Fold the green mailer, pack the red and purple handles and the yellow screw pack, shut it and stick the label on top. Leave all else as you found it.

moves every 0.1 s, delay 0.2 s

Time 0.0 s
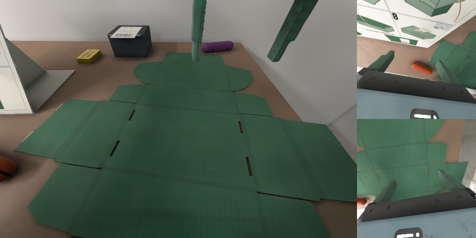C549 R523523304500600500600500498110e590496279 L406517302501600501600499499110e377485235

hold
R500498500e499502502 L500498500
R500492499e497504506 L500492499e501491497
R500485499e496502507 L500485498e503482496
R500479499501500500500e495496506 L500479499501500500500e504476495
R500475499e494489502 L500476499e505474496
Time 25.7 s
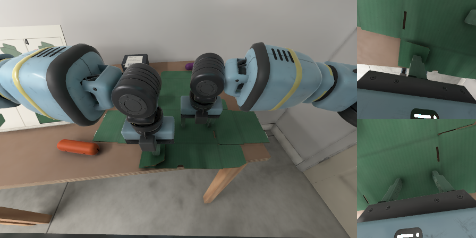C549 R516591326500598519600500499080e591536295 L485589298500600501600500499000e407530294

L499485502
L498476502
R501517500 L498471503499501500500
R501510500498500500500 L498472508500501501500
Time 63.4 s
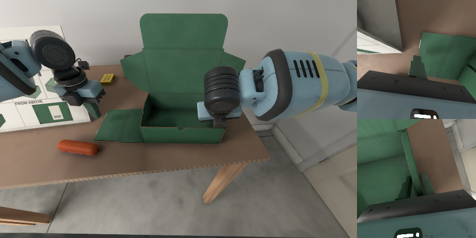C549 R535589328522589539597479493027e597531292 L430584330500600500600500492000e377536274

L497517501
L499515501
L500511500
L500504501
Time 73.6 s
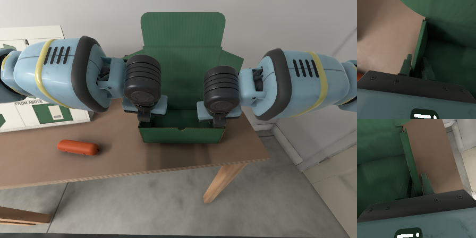C549 R535589328522590539597479493026e597531292 L473584330480589540598521502025e408528294

hold
hold
hold
hold
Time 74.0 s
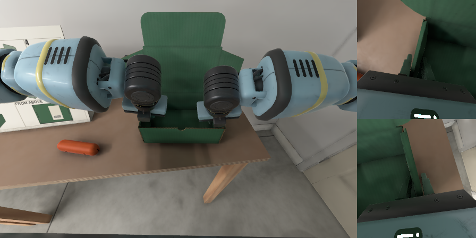C549 R535589328522590539597479493026e597531292 L473584330480589540598521502024e408528294

hold
hold
hold
hold
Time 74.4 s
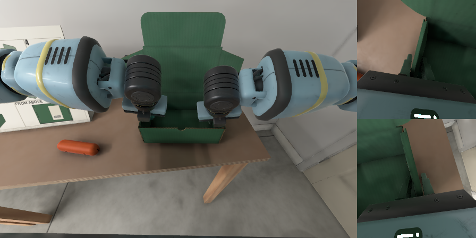C549 R535589328522590539597479493026e597531292 L473584330479589540598522502024e408528294

hold
hold
hold
L498502502501500501500
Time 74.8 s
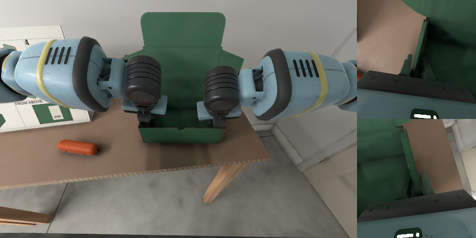C549 R535589328522590539597479493026e597531292 L473584330479589540598522502023e408528294

hold
hold
hold
hold
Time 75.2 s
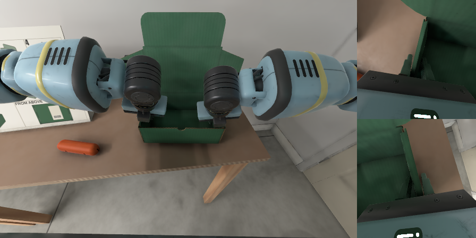C549 R535589328522590539597479493026e597531292 L473584330479589540598522502023e408528294

L499500502500499501495
L499498502
L500496502
L500495502
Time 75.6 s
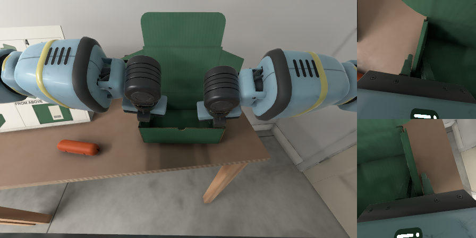C549 R535589328522590539597479493026e597531292 L473584330479589540598522502021e408528294

L499496502
hold
hold
L498504501501499501503
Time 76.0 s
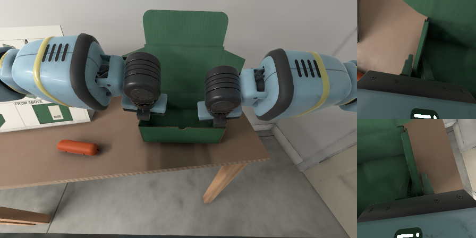C549 R535589328521590539598480493027e598531292 L473583330479589540598522502020e408528294

L497509500501499501506
L497514500
L497516500
L497518500
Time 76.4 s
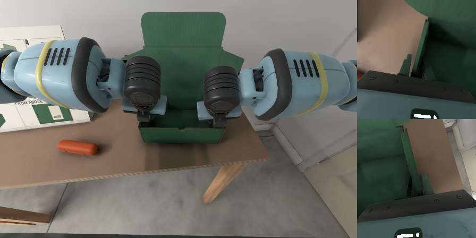C549 R535589328522590538597479493026e597531292 L473584330479589541598521503026e408529294

L497517501e501505501
L497520501
L497522501
L497522501
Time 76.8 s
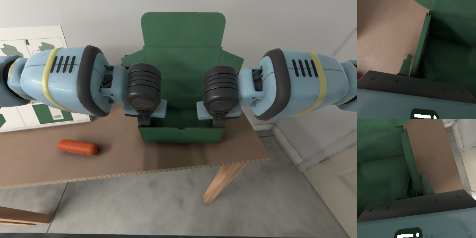C549 R535589329522590538597479493026e597531292 L472588330479589540598522503027e408530295

hold
hold
hold
L497514502502501502495
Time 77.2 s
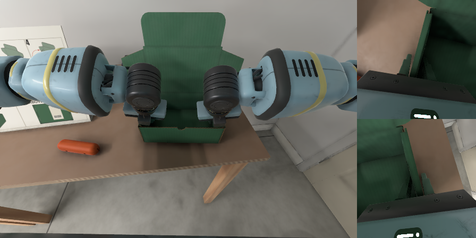C549 R535589329522590538597479493026e597531292 L472588330479590539598521503027e408531295

L497507503
L497501503
L497497503
L498495503
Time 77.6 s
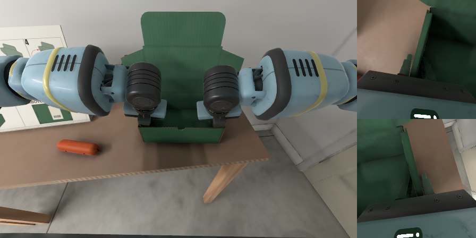C549 R534589328522590538597479493026e597531292 L472588329479590538598522503026e408530295

hold
L498501502
L498506502
L498510502
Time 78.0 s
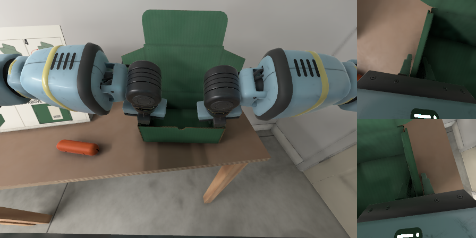C549 R534589328522590539598479493027e597531292 L472587329478590538597522503025e408530294

L498513501
L498517501
L498522501e500507501
hold
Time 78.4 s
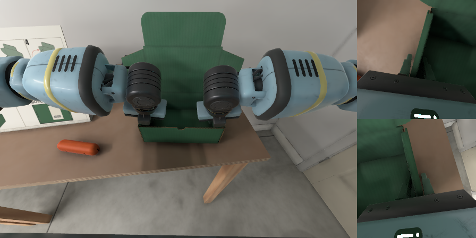C549 R535589329522590538597479493026e597531292 L472588330479590538598522503025e408531295

L497522501
hold
hold
hold
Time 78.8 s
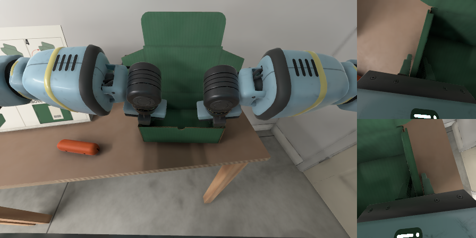C549 R535589329522590538597479493026e597531292 L472588330479590538598522503025e408530295

hold
L497522501503501501510
L497522501503501501503
L497520502
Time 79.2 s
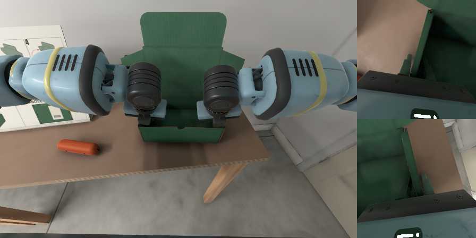C549 R535589329522590538597479493026e597531292 L472588330479590538598522503025e408530295

hold
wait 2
R501504502 L498514502
R500502502502500500496 L498508502503501501495
R500500502 L499503502
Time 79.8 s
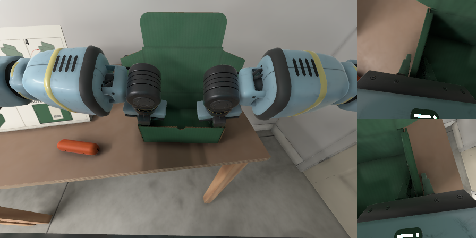C549 R535589329522590538597479493026e597531292 L472589330479590538598522503028e408530295

R502498502 L500498502
R506498503501498499500 L506497501503500501500
R512499505501497499500 L512498499502498501500
R519500506500495499500 L519499497502497501500
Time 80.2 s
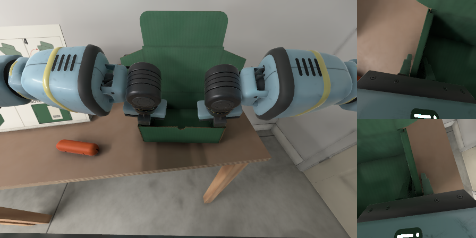C549 R535588328522589539598479493025e597531291 L473588329479590538598522504025e408530294

R522500507500494498500 L523500496502496501500
R523500507500494498500 L524500495501496501500e528498507
R523500507499495499500 L524500495501495501500e528497506
R523500507499495499500 L524500495501495501500e528497505
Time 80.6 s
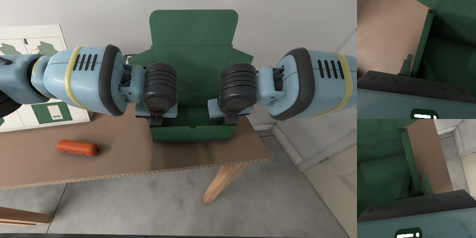C549 R543588331519589542598479500025e605531288 L481588328476589538597522510025e416530297

R522501507500495498500 L523500495501496501500e526499504
R519500507500495498500 L519499496501497501500e523501503
R515501505499496498510 L515500497500497501509
R509501503 L508500499
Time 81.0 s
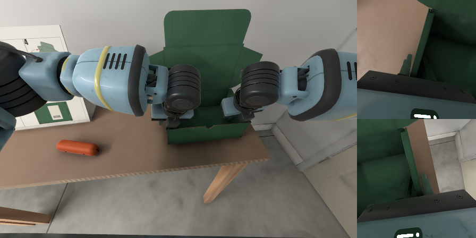C549 R552588334515589543598480507024e614532282 L490588326473589536596521518025e427530299

hold
hold
hold
hold
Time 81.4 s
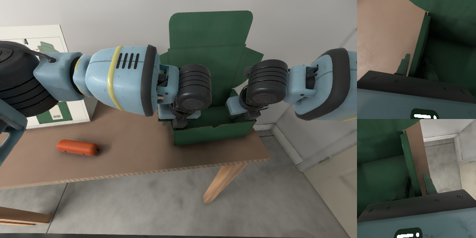C549 R555588335515589543597478510034e617532280 L494587326472589536595522520034e432530300

hold
L500501500
L500501499
hold
L500501499
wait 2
R499497502500500502540 L501496499501501498540
R499492503499499505540 L502490498501501494540
R500484499498498509540 L503481495501502489539
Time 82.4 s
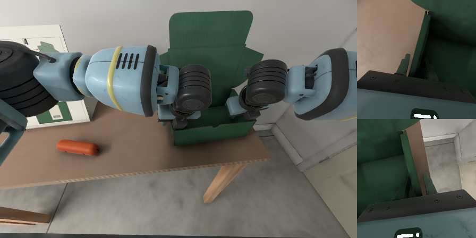C549 R555588335516589543597478510034e616532280 L493588325472589536595522520034e432530300

R501477494497497512527e517493483 L502473492500503486500e487496498
R502470490495496512500e515489483 L501465489497502487500e477488494
R502465488493497509500 L498461488494502490500e480482493
R502461484491498505500 L482467491492502494500
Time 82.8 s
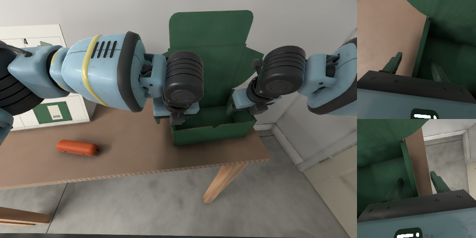C549 R555581334504591540599490513075e621530275 L495580323485592537598509517075e425528298

R500460478489499500500 L464480494491503498500
R497463471488499498500 L452492497491504499500
R495465465488498497500 L448497499493504500500
R496468462489497497500 L447500500494504500500
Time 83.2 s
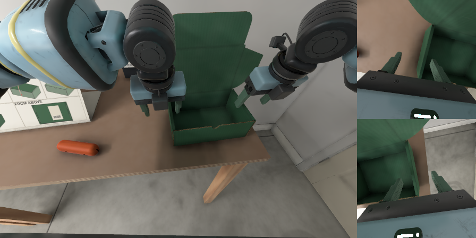C549 R556566328495596528599501517075e623524272 L487567319496596527599501513075e412524295

R496468462489497497500 L447500500493504500500e456506476
R496470464489498498500 L446501500493504500500
R496473468490498498500 L447501500494504500500
R497480476493499498500 L447501500494504500500
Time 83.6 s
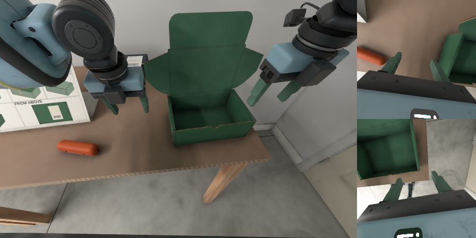C549 R554551312497599512598500521075e622517271 L464566319498599517600501507075e393528286

R498487484495499498500 L447500501493504500500
R499494492e497493499 L449500501493504500500
L453501500494504500500
L464501500496503501500e487501483
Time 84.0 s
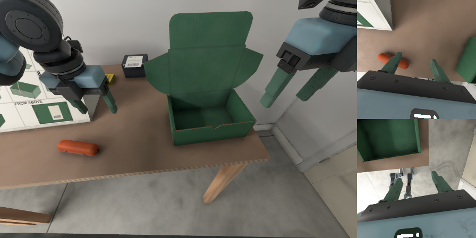C549 R553542301499600502597500523075e620512271 L442567319500600508600500500075e378532275

L477500500497502501500e492497489
L489499500e496499495
hold
hold
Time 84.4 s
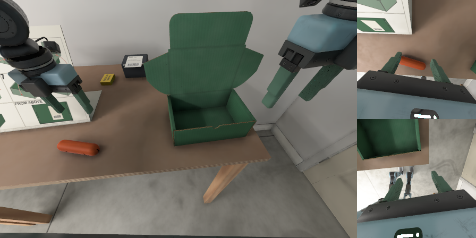C549 R553542301500600501597500523075e620511270 L426567319500600501600500496075e371532267

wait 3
R500500499
R500499498
hold
R500500500
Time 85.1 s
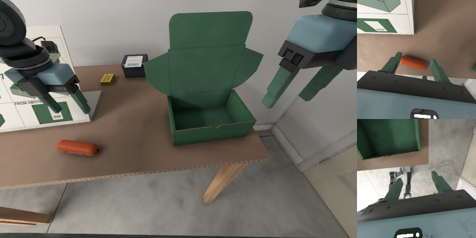C549 R553542301500600501597500523075e619511270 L425567319499600500600501495075e371533267

hold
R500500500 L500499500
R500496500e500503503 L500496500
R500490499e498503506 L500489500e502502503
R500484500e497500507 L500483500501500500500e503502504
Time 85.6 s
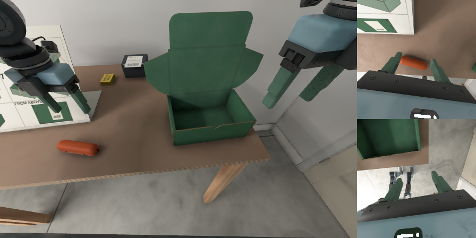C549 R553541300500600501597500523075e620511270 L425566319499600500600501496075e371533267

R500477500e496496507 L500478500e504498504
R500476500501500500500e496492505 L500476500e504492503
R500481499e497490503 L500481500e503490502
R500484500e498489502 L500484500e502489500
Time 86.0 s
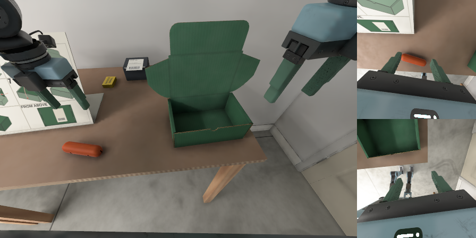C549 R553539301500600501597500523075e618517274 L425563320500600501600500495075e372538270

R500480500e498486501 L500480500e503486500
R500478500e497483500 L500478500501500500500e503483499
R500478499e498483499 L500478500e503483499
R500478499e497483499 L500478500e503483499
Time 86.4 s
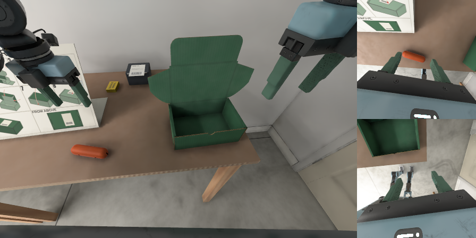C549 R553539304500600502597500523075e617520278 L425564323500600501600500496075e374542273

R500480500501500500500e498484499 L500480500e504484499
R500480500e498482497 L500479500e504483498
R500477500e498478495 L500477500e504480497
R500479500e498478495 L500479499e504481496
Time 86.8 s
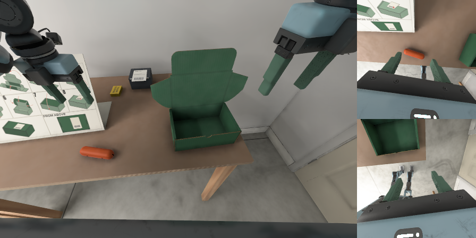C549 R553540308500600502597500523075e616523282 L425565327500600502600500495075e375545277

R500481500e498479494 L500481499e505483496
R500481500e497479493 L500482501e506482496
R500486501499500500500e498482492 L500487501499500500500e506483494
R500494502e498488493 Le504487494
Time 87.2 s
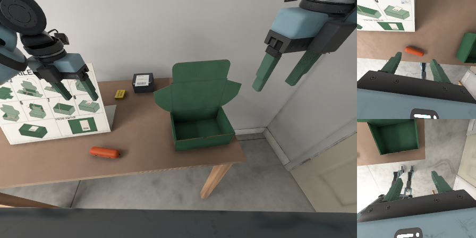C549 R553542314500600502597500523075e615525286 L425567334500600502600500495075e377548282

R500501502499500500500 L500502501499500500500
R500504502
L500500500
hold
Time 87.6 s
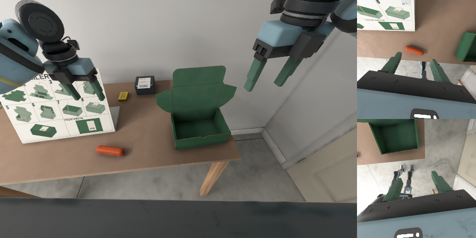C549 R553548321500600500597500523075e614527289 L425573340500600500600500496075e379550285

R499498498500500500500
B501500499
R500499500 B503500493
B508502482
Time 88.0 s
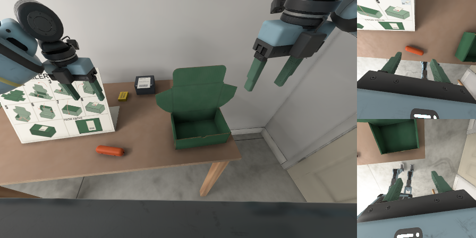C549 R553547321500600500597500523075e614527289 L425572339500600500600500496075e379550285

B513503469
B518504456
B522504446
B526504438
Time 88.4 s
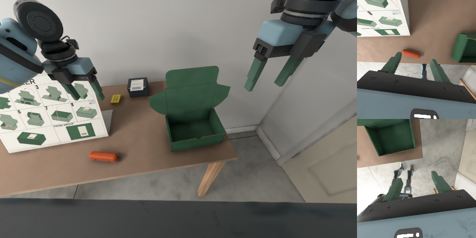C549 R553547321500600501597500523075e613527290 L425572339500600501600500496075e378550283

B529505431
B532505425
B532505423
B532505423
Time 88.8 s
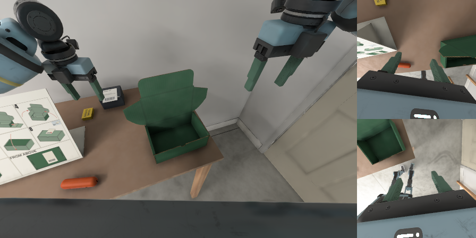C549 R553547321500600501597500523075e612527291 L425572339500600501600500496075e378550280

B531505425
L500499499 B530505428
B528505433
B525505441
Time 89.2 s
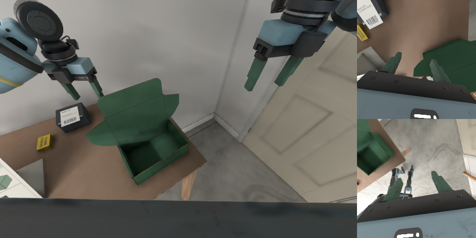C549 R553547321500600501597500523075e613527291 L425572339500600500600500496075e378550280

B521504450
B516503462
B511502473
B505501485
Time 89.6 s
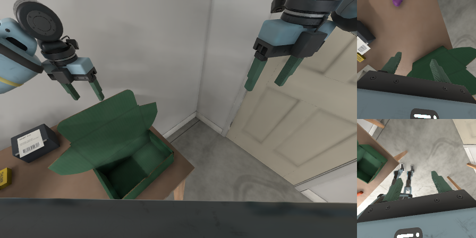C549 R553547320500600500597500523075e613527289 L425572339500600500600500496075e378549282

hold
hold
hold
hold
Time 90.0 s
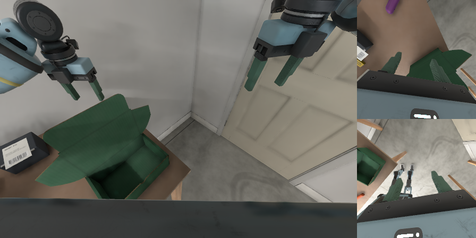C549 R553547321500600500597500523075e614527289 L425572339500600500600500496075e379550285

hold
hold
hold
L494503505501502500485e497496497
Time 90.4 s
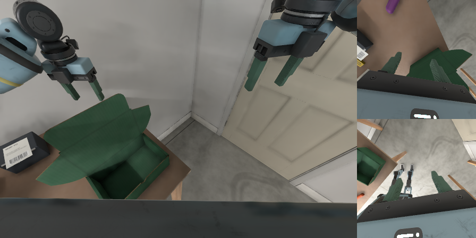C549 R553547321500600500597500523075e614527289 L425572339500600501600500496075e379550285

L487506512502504499500e493492493
L477511520504507498500e490490490
L470516527506509498500e490495490
L465519531507511498500
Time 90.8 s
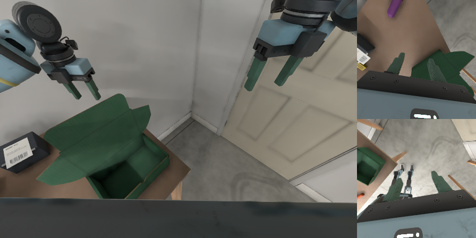C549 R553547321500600501597500523075e614527289 L422574343501600503600499491060e378548284

R500500500 L465523533507512498500
L468528534508512498500
L472533533508513498500
L477537531508513498500
